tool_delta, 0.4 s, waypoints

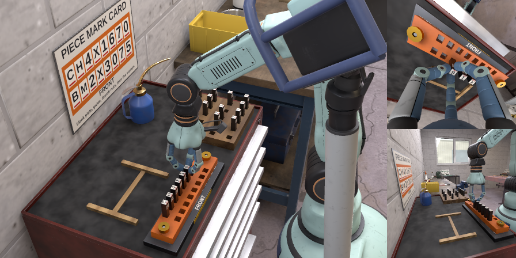R -35 837 865, -2 100 -3, -35 -3 -94, 10, tips 0 -10 145, 14 6 147, -13 6 147. Base. Camera 933, -1 64 77, 100 2 0

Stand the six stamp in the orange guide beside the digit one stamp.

R502488483500500501508t500495500i504502500m496502500
